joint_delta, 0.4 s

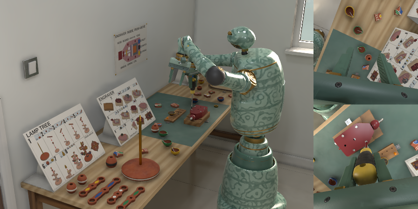R joints 92 12 -64 109 153 -150 -167, 402 -12 240, -4 3 -100, 58 81 0, 31. L joints 141 60 -98 112 155 -139 13, 456 332 374, 20 18 -96, 98 -1 20, 48. Torso joints 247. Base. Camera 117 2371 1079, 20 -91 -38, -98 -21 1

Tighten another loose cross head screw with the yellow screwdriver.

R497501499502499498495469
